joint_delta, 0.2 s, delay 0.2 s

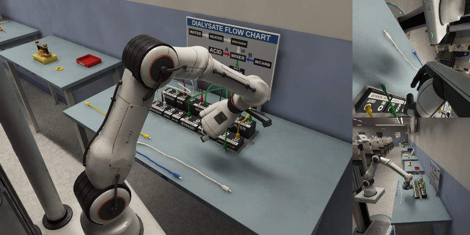R joints 0 24 102 11 88 125, 582 162 131, 40 61 -68, -90 13 -41, 9, tips 24 45 155, 25 89 157, 9 62 105, -14 57 94, -30 56 85. Torso joints 524. Base. Camera -34 -521 836, 44 69 -57, 82 -56 -5

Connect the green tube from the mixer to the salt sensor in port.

R549473612708391549501t500500500i500500500m500501500r500500500l500500499 B500500500
